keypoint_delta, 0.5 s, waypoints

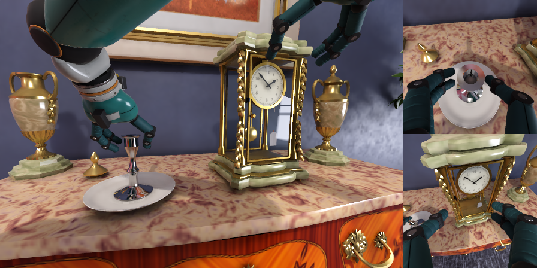R 180 -113 321, -9 53 84, 99 0 11, 80, tips 0 -49 145, 12 48 146, -12 48 146. L -165 69 375, -2 72 69, 100 2 1, 54, tips 0 37 146, 12 -35 147, -12 -35 147. Camera 1105, 0 12 99, 100 0 0

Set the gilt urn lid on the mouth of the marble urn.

R500500500496500499505500500t500500500i500500500m500500500 L500482497505499501495499501t500503500i500497500m500497500
